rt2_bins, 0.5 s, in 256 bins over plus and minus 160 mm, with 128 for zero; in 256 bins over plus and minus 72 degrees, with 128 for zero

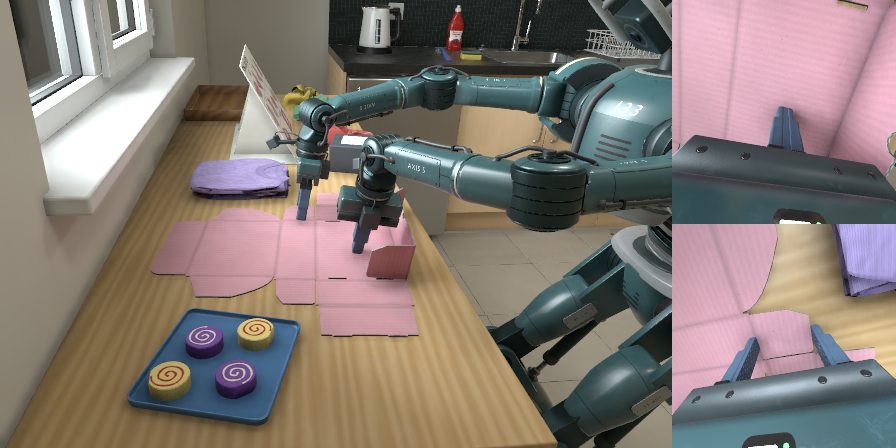R 653 -172 15, 14 4 -99, 0 -100 -4, 72. L 543 8 17, 14 -22 -97, -99 -1 -14, 0. Base. Camera 646 887 488, -6 -90 -43, -100 5 4

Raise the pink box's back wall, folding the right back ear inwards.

0 127 127 136 128 128 128 92 128 128 128 128 128 128 255 128 128 128
